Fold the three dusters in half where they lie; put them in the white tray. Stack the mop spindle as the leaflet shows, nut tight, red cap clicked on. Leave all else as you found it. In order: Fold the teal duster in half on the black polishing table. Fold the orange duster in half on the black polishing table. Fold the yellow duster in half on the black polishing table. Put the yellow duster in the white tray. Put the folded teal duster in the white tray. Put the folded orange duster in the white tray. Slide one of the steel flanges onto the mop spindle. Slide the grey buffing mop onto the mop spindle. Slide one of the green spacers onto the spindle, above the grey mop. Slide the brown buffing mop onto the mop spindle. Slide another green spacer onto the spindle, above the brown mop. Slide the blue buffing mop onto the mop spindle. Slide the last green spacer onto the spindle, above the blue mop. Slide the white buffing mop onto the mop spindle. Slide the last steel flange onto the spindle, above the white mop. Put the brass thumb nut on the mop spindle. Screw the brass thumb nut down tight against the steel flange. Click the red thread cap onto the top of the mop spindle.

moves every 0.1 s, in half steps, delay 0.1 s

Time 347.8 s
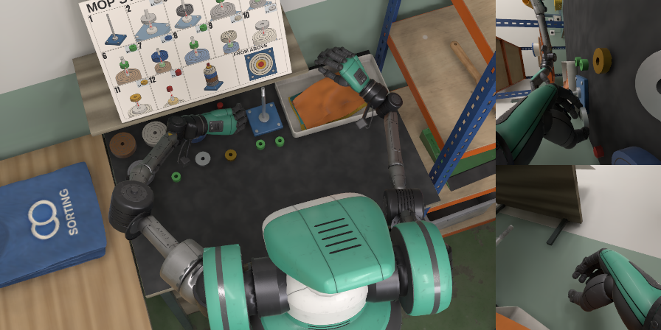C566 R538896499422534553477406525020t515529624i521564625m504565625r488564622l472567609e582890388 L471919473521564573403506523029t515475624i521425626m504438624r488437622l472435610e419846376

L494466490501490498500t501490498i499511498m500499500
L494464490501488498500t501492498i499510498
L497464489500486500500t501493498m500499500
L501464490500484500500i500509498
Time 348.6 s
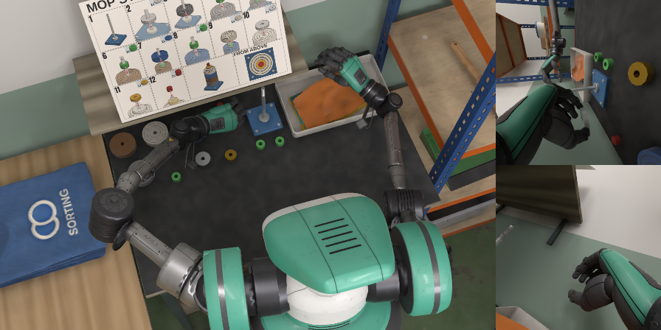C566 R538896499422534553477406525020t515529624i521564625m504565625r488564622l472567609e582890389 L470905468504564576400507499029t515475624i522425626m504438624r488437622l472435610e411835367

L508466486500474500500t502481495i499516497r500501500
L508466484500474500500t502484496i499515497
L508466484500474500500t502486496i499514497m500499500
L508466484500474500500t502488497i499513497
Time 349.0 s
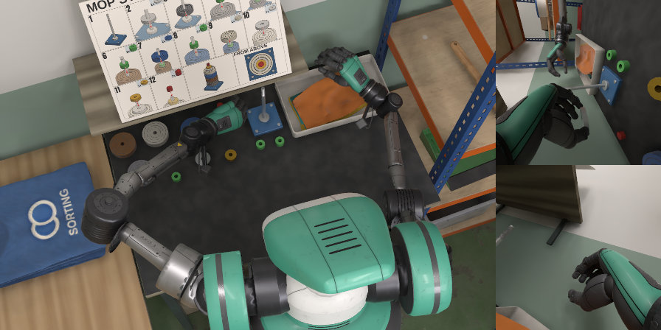C566 R538896499422534553477406525020t515529624i521564625m504565625r488564622l472567609e582890389 L471898465489564576402508479028t515475624i521424626m504439624r488438622l472435610e410828364

L510464484499474502500t502489498i499513498m500498501
L516462486499476502500i499514498e510468503
L523460485500478500500t502486497i499515497e508478502
L529460485500478500500t502486497i499513498e509486506
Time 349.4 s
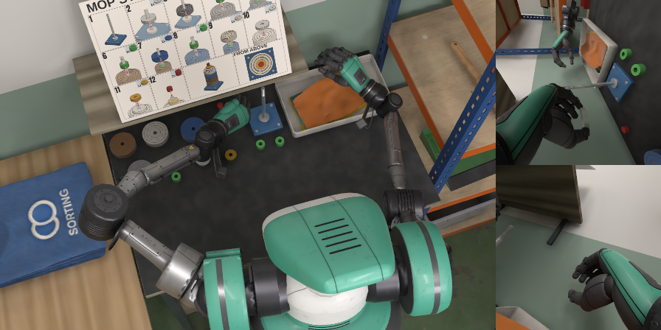C566 R538896499422534553477406525020t515529624i521564625m504565625r488564622l472567609e582889389 L474890462475564573408507462029t515476625i521425626m504437625r488438622l472435610e411821364

L535460486500478500500t502488498i500511498e513490514
L540462490500480500500t502490498i500510498e516490519
L541466494500484500500t501492498i500509498m500499500
L541470503500486500500t501494498
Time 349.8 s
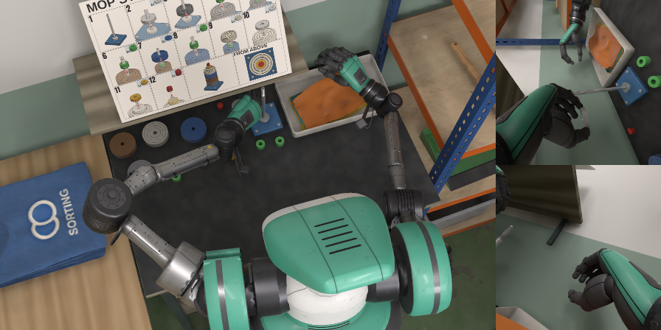C566 R538896499422534553477406525020t515529624i521564625m504565625r488564622l472567609e582890388 L481882460465564568414507449030t516476625i521425626m504437625r488438622l472435610e415819368

L541472509500486500500t501494499i499508499m500499500
L543478516500486500500t501489498i499510498
L544482520500488500500t501482496i499513497m500502499
L543486526500492500500t502479495i499515497m500503499
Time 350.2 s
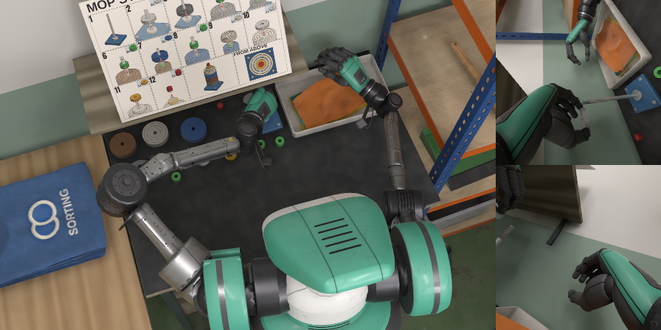C566 R538896499423534553476406525020t515529624i521564625m504565625r488564622l472567609e582890388 L490877463458564564420507440030t516476624i521426626m504437624r488438622l472435610e424815376

L534492528t502480495
L522496533t502483496
L510498542500500500500t502486496i499514497e526500519
L503500536t502488497i500513498m500499501e521498514
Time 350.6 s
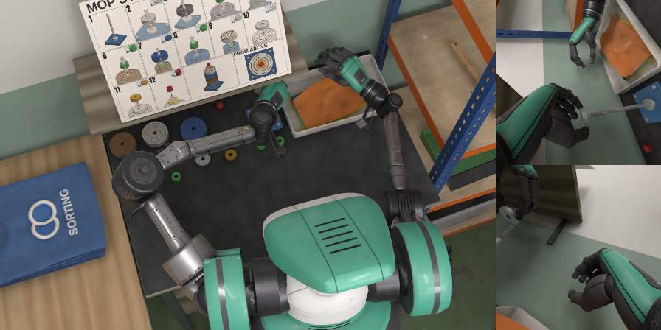C566 R538896499423534553476406525020t515529624i521564625m504565625r488564622l472567609e582890388 L495876470457564563421507439028t515475624i521425626m504439624r488438622l472435610e431815382

Lt501489498i500512498m500498501e511500507
L499500502t501490498
Lt501491498i499511498
Lt501492498m500499500
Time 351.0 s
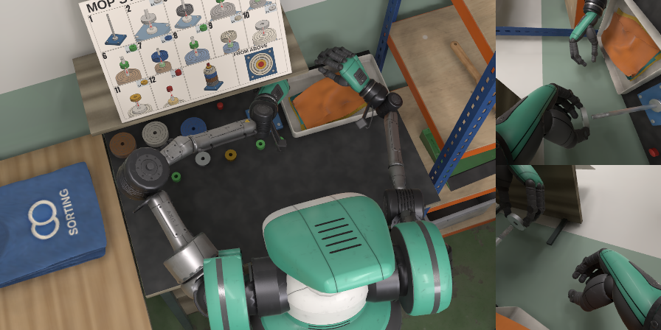C566 R538896499422534553476406525020t515529624i521564625m504565625r488564622l472567609e582890388 L495876473457564563421507439029t515476624i521425626m504437625r488438622l472435610e432815382

Li499510498
Lt501491498i499511498
L501502498504500501500t501487497i499512498m500501500
L501506496509500505500t502483496i499513497m500502499
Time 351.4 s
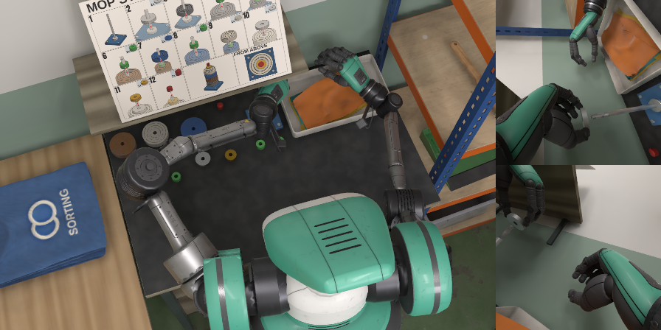C566 R538896499422534553477406525020t515529624i521564625m504565625r488564622l472567609e582890388 L495877473457563564421507439030t515476624i521426626m504437625r488438622l472435610e432815382

L501508496511500505500i500514497
L503506497511500505500l500501500
L503506497511498505500t501485496
L503506497509500505500
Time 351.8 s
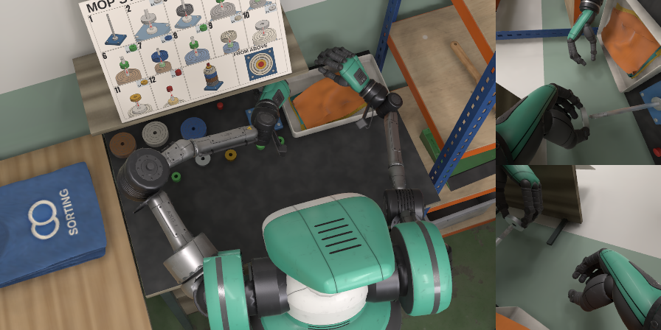C566 R538896499422534553476406525020t515529624i521564625m504565625r488564622l472567609e582890388 L495878472454556569421509439028t515475624i522425626m504438624r488438622l472436610e432818383

L502502499506500502500
L501500498
Lt503486497
hold
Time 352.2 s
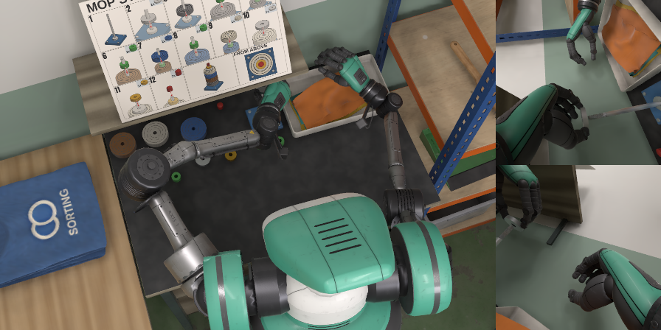C566 R538896499422534553476406525020t515529624i521564625m504565625r488564622l472567609e582890388 L496879472454554570421510440028t515475624i522425626m504438624r488438622l472436610e432819384

L500500500
L500504500
L500508500
L501510498i499513498
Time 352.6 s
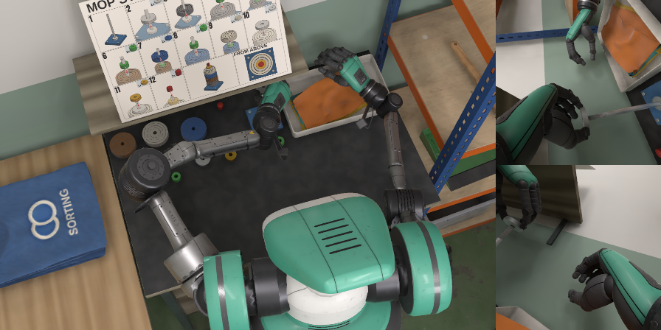C566 R538896499422534553477406525020t515529624i521564625m504565625r488564622l472567609e582890388 L496880472454554570421510440029t516476624i522425626m504438624r488438622l472436610e432820384

L501510498t502486497
L500510500m500499500
L500512500t502487497i499512497
L501512498t502489498i499512498m500499501e503502503
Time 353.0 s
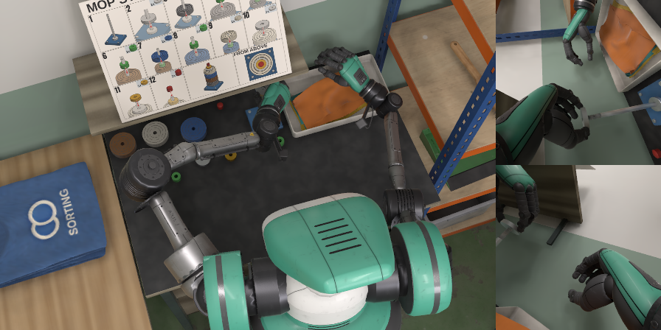C566 R538896499422534553476406525020t515529624i521564625m504565625r488564622l472567609e582890388 L496882472454554570421510440029t516476624i522425626m504438624r488438622l472436610e432821385

L501510498
L500506500t502486497i499514497
L500504500t501487497i499512498
Lt501489498i499511498
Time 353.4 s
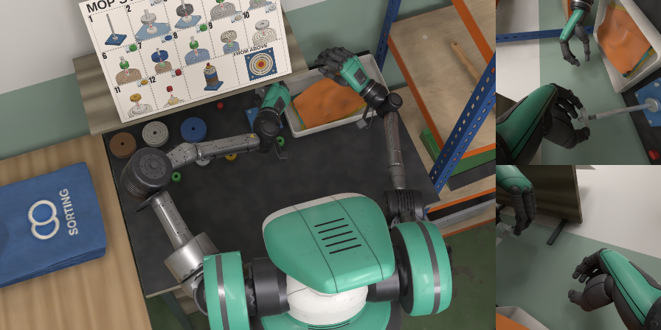C566 R538896499422534553477406525020t515529624i521564625m504565625r488564622l472567609e582890388 L496884472454554570421510440030t516476625i521426626m504437625r488438622l472436610e433822385

Lt501490498i499510498
Lt501491498
Lm500499500
hold
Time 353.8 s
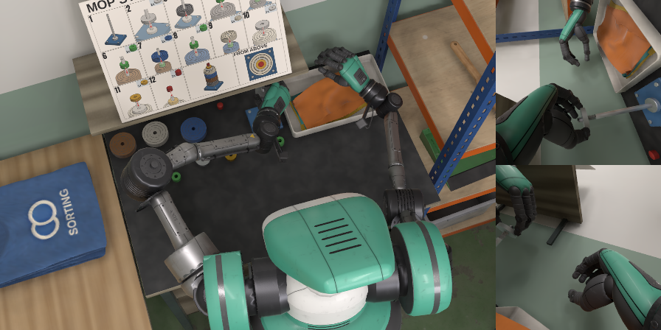C566 R538896499422534553477406525020t515529624i521564625m504565625r488564622l472567609e582890388 L496884472454554570421510440030t516477625i521426626m504437625r488438622l472436610e433822385

Lt501489498
Lt501488498i500511498m500501500
Lt501486497
Lt501487497
L501498498t501488498
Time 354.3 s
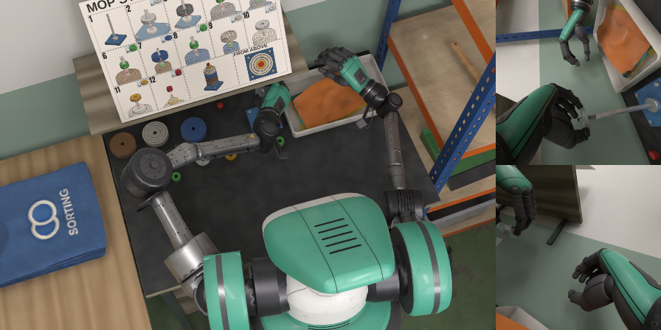C566 R538896499422534553477406525020t515529624i521564625m504565625r488564622l472567609e582890388 L496884472454554570421510440030t515476625i522426626m504437625r488438622l472436610e433822385

Lt502490498i499510498m500499500
L501506498i499509498
L500516500t501491498
L500526500
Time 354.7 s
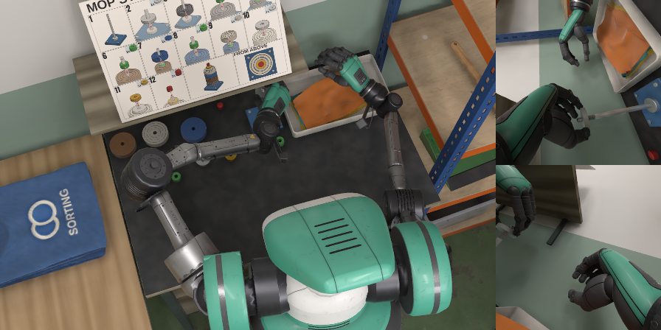C566 R538896499422534553477406525020t515529624i521564625m504565625r488564622l472567609e582890388 L496886472454554570421510440030t516477625i521426626m504436625r488438622l472436610e433823385

L499530498t501489498i499511499m500501500
L499534498t501486497i499512498
L498538499t501485497e508520508
L500540500t501488498i500511498e508520508
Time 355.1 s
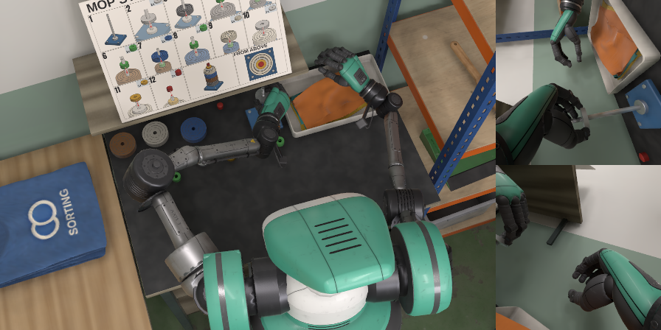C566 R538896499423534553476406525020t515529624i521564625m504565625r488564622l472567609e582890388 L495893472454554570421510440030t515476625i521425626m504437625r488438622l472436610e434827387

L500540500t501490498i500510498e508524508
L499542498t501492498i499509498m500499500e508528508
L498542499t501494499i499508499e507526506
L498544499t501494499
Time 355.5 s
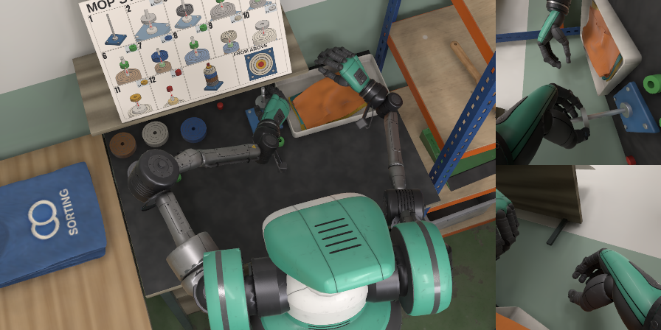C566 R538896499423534553476406525020t515529624i521564625m504565625r488564622l472567609e582890388 L495902472454554570421510440031t515476625i521425626m504436625r488438622l472436610e435832388

L498542499t501492498i500510498
L498542499t501491498
L498540499t501490498i499511498m500501500
L499538498t501488498i499512498
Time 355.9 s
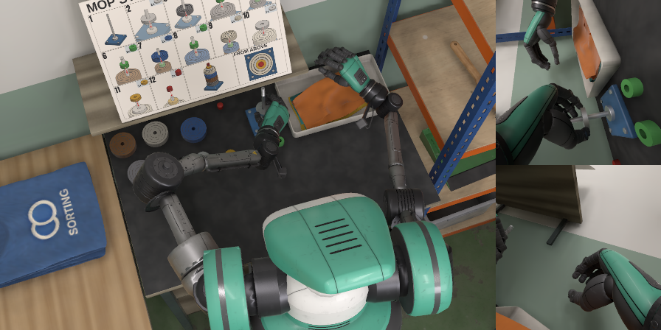C566 R538896499422534553477406525020t515529624i521564625m504565625r488564622l472567609e582889388 L495911472454554570421510440030t516476624i521425626m504436625r488438622l472436610e437839389

L498534499t501484496i499514497m500502499e511518505
L498530499t501485496
L498526499t501487497i499513498
L498518499
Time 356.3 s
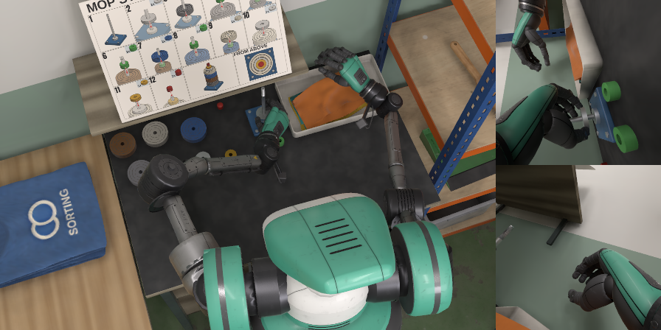C566 R538896499422534553477406525020t515529624i521564625m504565625r488564622l472567609e582889389 L495918472454554570421510440029t515475624i521425626m504437624r488438622l472436610e438843390

hold
L498500499i500513498
Lt500489498i500512498m500501500l501500500
hold
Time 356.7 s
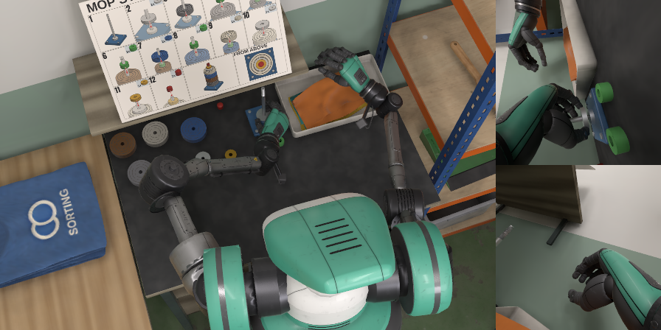C566 R538896499422534553477406525020t515529624i521564625m504565625r488564622l472567609e582889389 L495919472454554570420510440029t515475624i521425626m504437624r488438622l472435610e439843390

L498502499t500490498
L498504499t501491498i499511498m500501500
L498506499t501492498
L498506499t501493498i499510498m501500500
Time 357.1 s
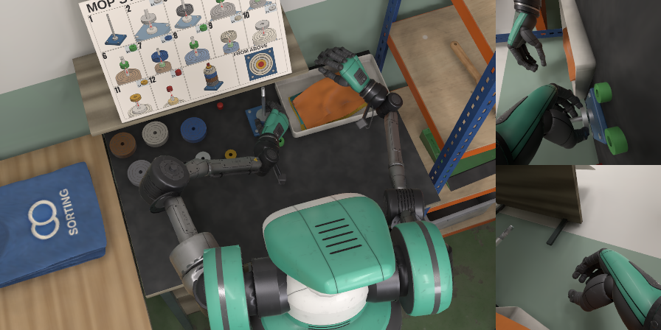C566 R538896499422534553477406525020t515529624i521564625m504565625r488564622l472567609e582889389 L495920472454554570420510440030t515475624i521425626m504436625r488438622l473435610e439844390

L498506499
L498506499t501491499i499512498
L498508499t502486497i499515497m500502499
L500498500t502481495i499517496m500503498l500501499
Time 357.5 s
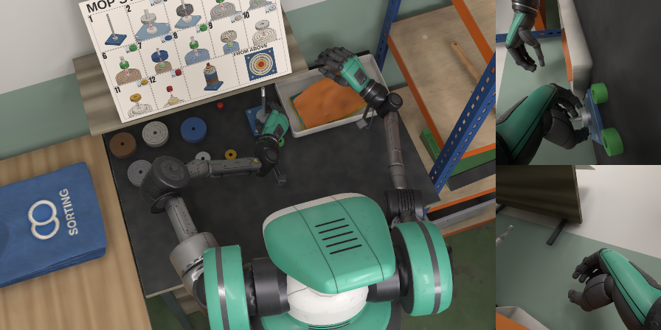C566 R538896499422534553477406525020t515529624i521564625m504565625r488564622l472567609e582889389 L495921472454554570421510440030t514475624i520425626m505436625r488438622l473435610e439845390

Lt503482495
L498498499m500503499l500502500
L498498499i500516497l500501500
hold
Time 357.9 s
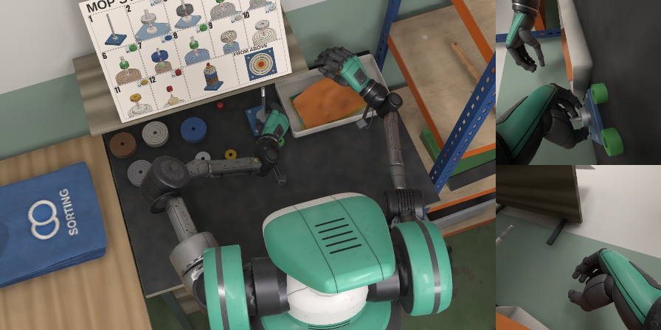C566 R538896499422534553477406525020t515529624i521564625m504565625r488564622l472567609e582889389 L495921472454554570420510440029t514474624i521425626m505437624r488437622l472436609e439845390

hold
Lt502487497i499513498m500502500
Lt501496499i500504499m500501500
Lt500501500i500499500m500499500r500499500l500499500
Lt500501500i500499500r500498500
Lt500502500i500499500m500498500r500497500l500498500
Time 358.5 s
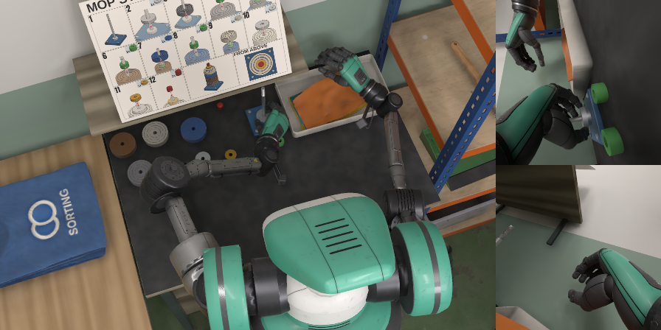C566 R538896499422534553477406525020t515529624i521564625m504565625r488564622l472567609e582889389 L495921472454554570421510440032t515476624i521422626m505436625r488437622l473435609e439845390

Lt500502500i500498500m500497500r500497500l500497500
Lt500506500i500495500m500492500r500493500l500493500
Lt500511500i500490499m500485500r500489500l500485500
Lt500515500i500488499m500483500r500483500l499479500
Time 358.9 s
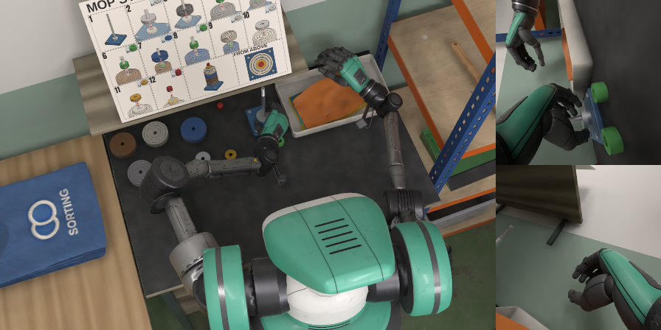C566 R538896499422534553476406525020t515529624i521564625m504565625r488564622l472567609e582889389 L495921472454554570421510440046t514482624i521416626m504426625r488428622l473426609e439845390

Lt500517500i500486499m500481500r500479500l500480498
Lt501518500i500488500m500482500r500481501l500484495
Lt501516500i500487499m500482500r500483499l501489495
Lt500511499r500488499
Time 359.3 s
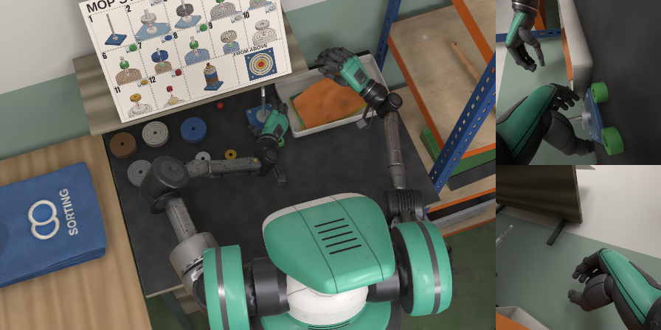C566 R538896499422534553477406525020t515529624i521564625m504565625r488564622l472567609e582889389 L495921472454554570421510440089t515505624i521398625m504402625r488404622l473404606e439845390

Li500497499l499494497
Li500502501l499496498
Lr500499500
hold
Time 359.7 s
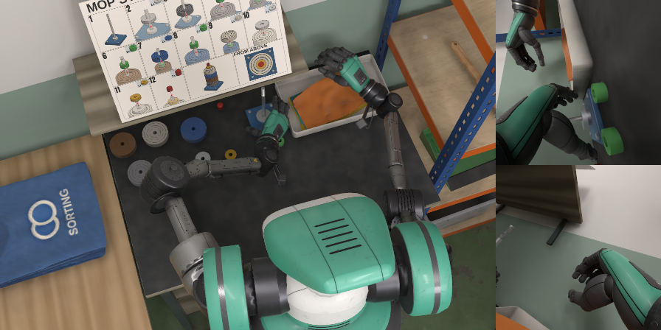C566 R538896499422534553477406525020t515529624i521564625m504565625r488564622l472567609e582889389 L495921472454554570421510440096t515510623i521396625m504397625r488397622l472399604e439845390

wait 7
L501498498
L509496488
L519492476
L523488467
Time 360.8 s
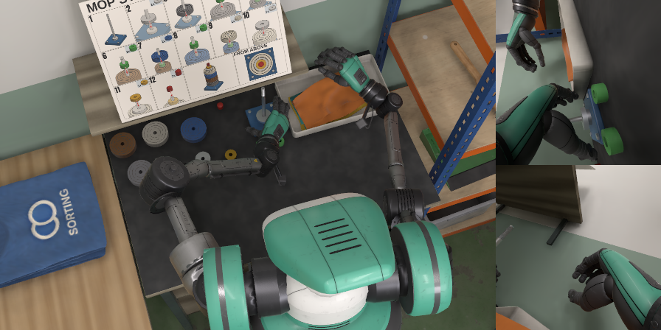C566 R538896499422534553476406525020t515529624i521564625m504565625r488564622l472567609e582889389 L496920470454554570420510440096t515510623i521397625m504397625r488396622l472398604e439845390

L522484464498498499500
L522482464496498499500
L522478464496498499500i500497499e503482503
L520476464494496498500i500499499e503478503
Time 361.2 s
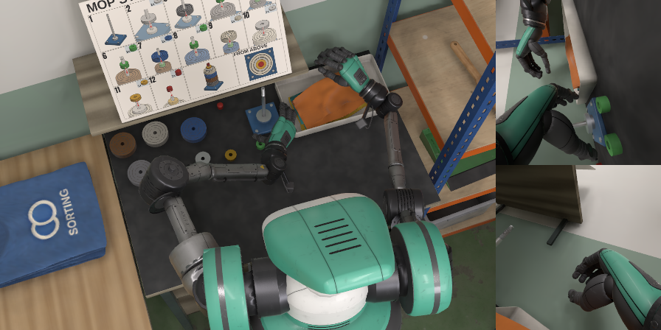C566 R538896499422534553477406525020t515529624i521564625m504565625r488564622l472567609e582889389 L501917463454556569421510439096t515510623i521397625m504397625r488396622l472398604e439843390

L518476463492496498500e501480502
L515478467492496498500i500499500
L510482470494494500500
L499484471496494501500
